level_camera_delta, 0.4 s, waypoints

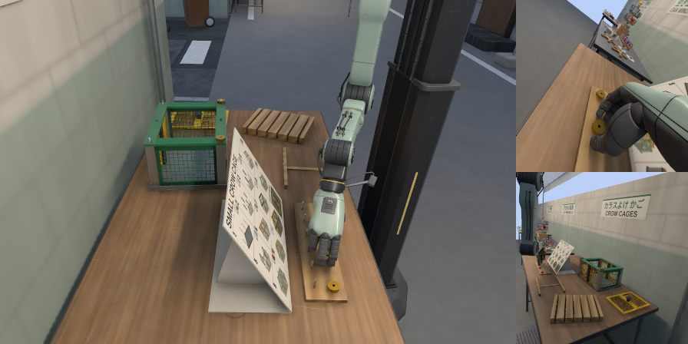R 202 702 691, 0 100 0, -29 0 -96, 40, tips 19 26 149, 31 86 150, 8 86 150, -13 48 80. Base. Camera 737, 1 55 84, 100 -3 0

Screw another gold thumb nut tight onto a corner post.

R500504500500500500499t500500500i500500500m500499500r500500499
